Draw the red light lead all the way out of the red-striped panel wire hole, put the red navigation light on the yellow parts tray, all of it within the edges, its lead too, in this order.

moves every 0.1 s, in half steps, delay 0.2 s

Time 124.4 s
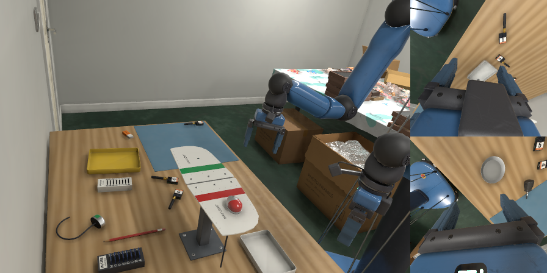C527 R563627480490599492401491509094e641592512 L604627387492600499440495420094e679595412

hold
L490496499498506501500
L476488499496516505500
L457480500494530509500
L439474502491542511500
L429468501486550512500
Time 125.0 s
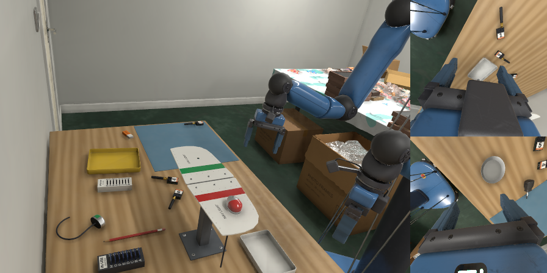C527 R563627480490599492401491509094e641592512 L600625387490599498433491426094e678594412

L426466501485554510496
L427466503485554510500
L429466501482554509491
L432464499481552508500
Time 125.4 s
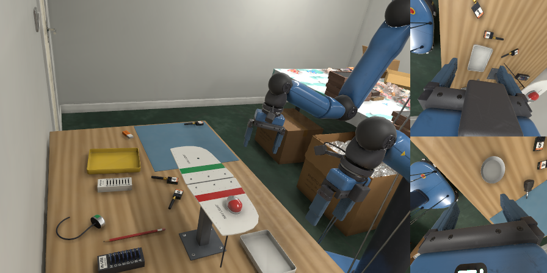C527 R563627480490599492401491509094e641591512 L584618387480598494411479459094e669591411

L433464501481552508488
L436466501480554506500
L438466500481554503494
L438464500479552502500
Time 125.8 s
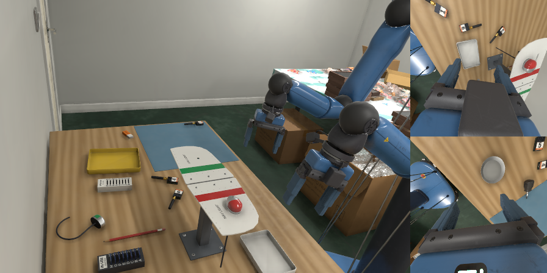C527 R563627480490599492401491509094e641591512 L569611388471595490404471501080e658587410

L441466501477552501495
L444466499476552499500
L447466499477552498500
L448464501479552497500
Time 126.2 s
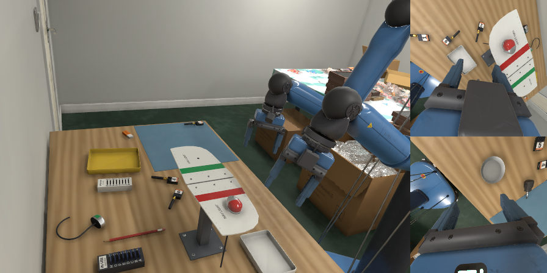C527 R563627480490599492401491509094e641591512 L555604388466593487414475543069e648581409

L450466500478552495500
L452466500477550494500
L457468500478548493500
L467474500482540495500
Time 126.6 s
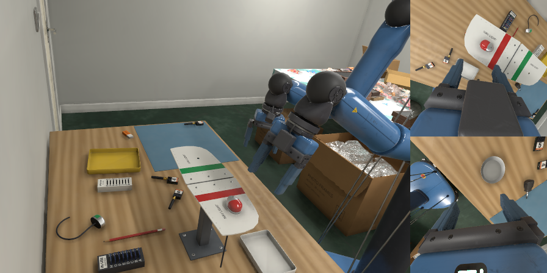C527 R563627480490599492401491509094e641591512 L543596388463592485438487577069e639574409

L478482500488528496500
L488490501493516497500
hold
L500498500
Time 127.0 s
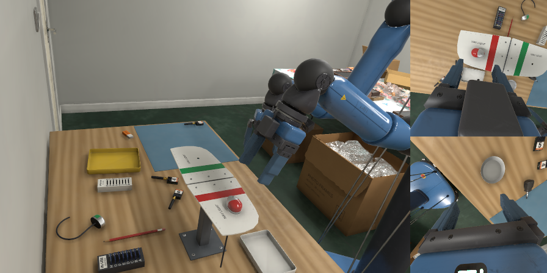C527 R563627480490599492401491509094e641592512 L537591388463592484460500592069e632567408

hold
hold
L496512498
L491530494
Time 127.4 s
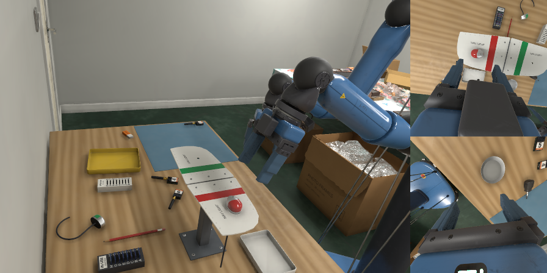C527 R563627480490599492401491509094e641591512 L536591388463592484461500592069e631567408

L484546491
L479560490
L477562491
L480554492
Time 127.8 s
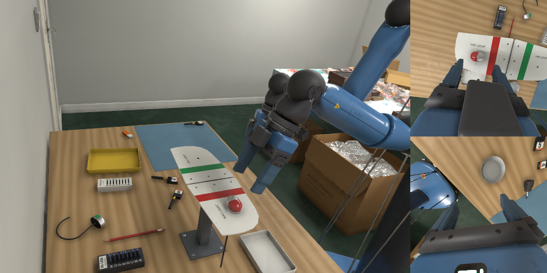C527 R563627480490599492401491509094e641591512 L534599386463592484461500592069e631567408

L484540491
L488530493
L493518497
hold
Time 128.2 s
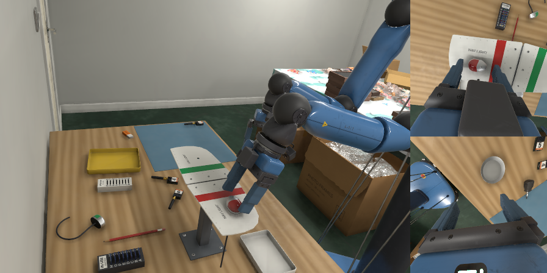C527 R563627480490599492401491509094e641592512 L529610384463592484461500592069e630565407

hold
L500498500500500500460
L500500500500500500460
L500500500500500500460
hold
L500498500500500500460
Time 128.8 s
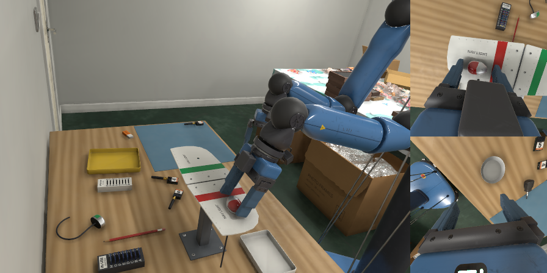C527 R563627480490599492401491509094e641591512 L529612384463592484461500592069e629564407

L500498500500500500460
L501498502500500500490
L501498502500500500490
L501500502500500500490
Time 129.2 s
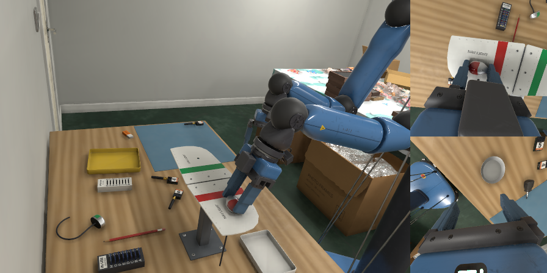C527 R563627480490599492401491509094e641591512 L529612384463592484461500592044e629564407

hold
hold
L500498500
hold
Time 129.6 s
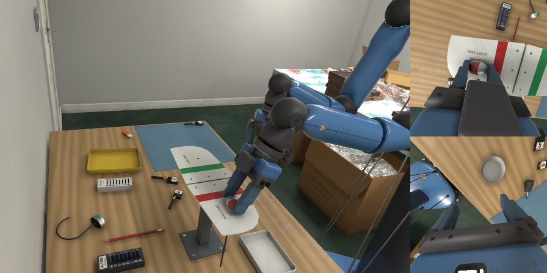C527 R563627480490599492401491509094e641591512 L529612384463592484461500592044e629564407

hold
hold
hold
hold
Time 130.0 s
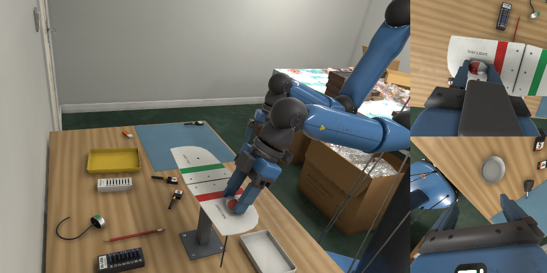C527 R563627480490599492401491509094e641591512 L529612384464592484461500592044e629564407

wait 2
L501480502
L501458502
L501438502501500502500
L501422502
L500410500498500501500
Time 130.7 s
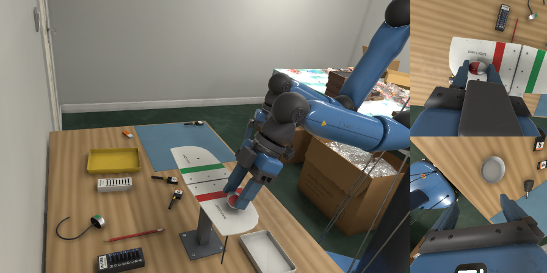C527 R563627480490599492401491509094e641591512 L529609384463592484461500592044e629563407

L500406500498500501500
L501406502
L503408501500502500500
L502406499499504503500
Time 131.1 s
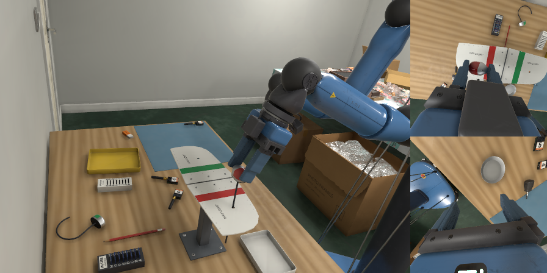C527 R563627480490599492401491509094e641591512 L529588384462591484461500592044e626560407

L502406499
L501410502500502500500
L501418502498502501500
L500438500
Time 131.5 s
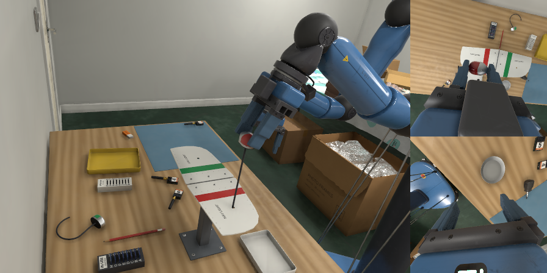C527 R563627480490599492401491509094e641592512 L529570384460591485463500593044e621553405

L500458500
L500478500
hold
hold
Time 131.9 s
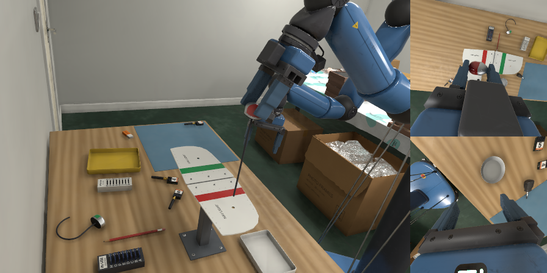C527 R563627480490599492401491509094e641591512 L529553385460590484464500593044e618546405

hold
hold
hold
L503500501
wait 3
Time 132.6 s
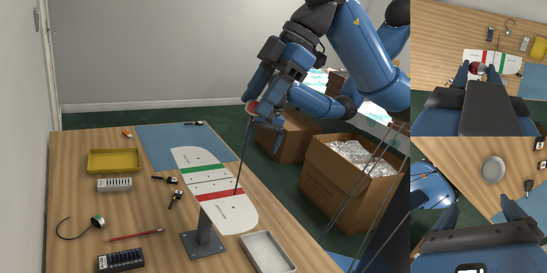C527 R563627480490599492401491509094e641591512 L529553385460590484464500593044e617546405

hold
L500498500 B503498498
B506496495
B509494493
B512492492
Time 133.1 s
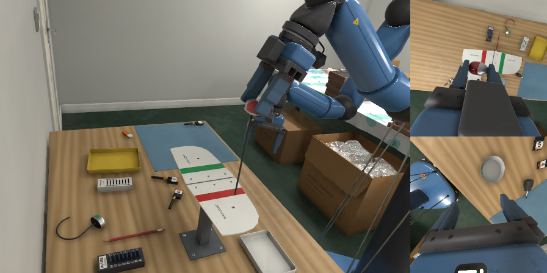C527 R563626481490599492401491510094e640592512 L528552385459590485464500593044e617546405

B515490489
B517489487
B519488485
B521486484
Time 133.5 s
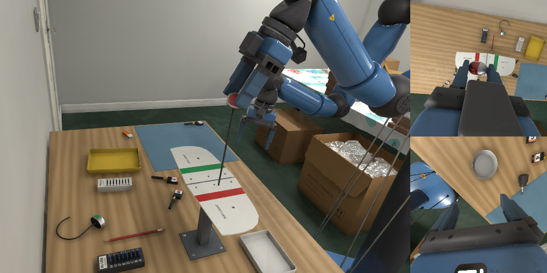C527 R556627488490599492401491513094e635592516 L519553393459590486467500594044e609546409

B524484482
B526482480
B528481479
B529480478
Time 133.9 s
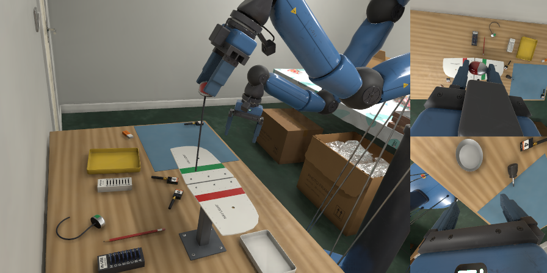C527 R546626499489599493402491518094e627592523 L504552406458590488472500596044e595546418

B530480477
B531479476
B532479476
B532478476
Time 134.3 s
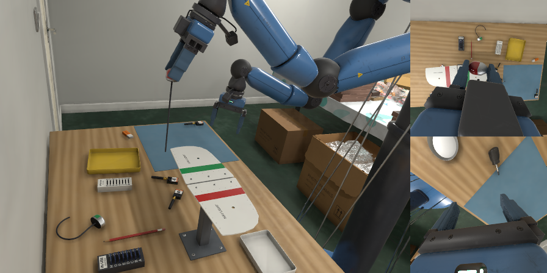C527 R532627515489599493404491525094e616592533 L484553426458590491479500598044e577546431

B532478476
B532478475
B532479475
B531479476
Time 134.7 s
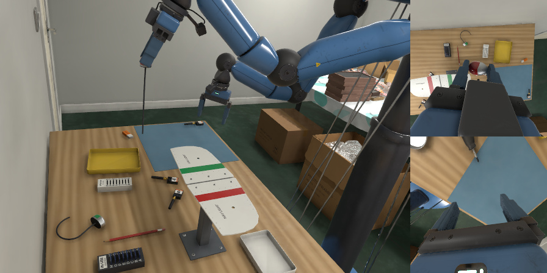C527 R521627531488599494405491531094e604591545 L467553445457590494485500599044e557546446

B530480478
B529481478
B527482479
B526482480
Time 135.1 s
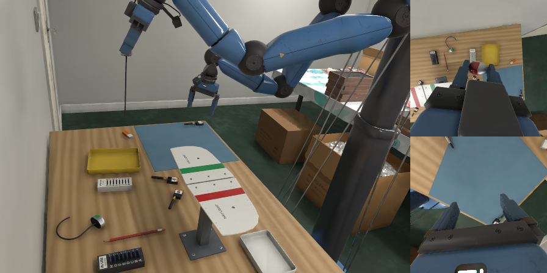C527 R510627550488599495408491538094e593591558 L449553469457590497492500600044e540546462

B524484482
B522486484
B519487485
B517488487
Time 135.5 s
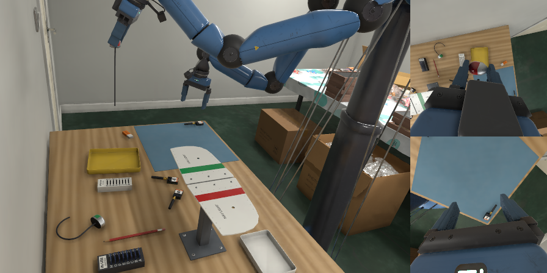C527 R501627568488599496411491544094e585591569 L435553491457590500499500600044e526546477

B514491490
B512493491
B509494493
B506496496
